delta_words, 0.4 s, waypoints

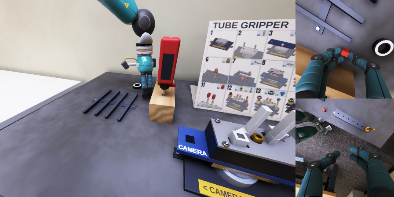R 388 -34 -170, 0 100 -1, 98 0 21, 22, tips 0 -20 145, 12 19 146, -12 20 147. L -10 219 369, 2 100 -8, -21 8 97, 9, tips 0 16 146, 12 -14 147, -12 -7 147. Base. Head 46 34. Camera 240, 0 57 82, 100 0 0

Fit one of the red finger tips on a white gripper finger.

R right 0t500501500i500500500m500500500 L up 3 close 9t500488496i500511497m500504497 B500500500
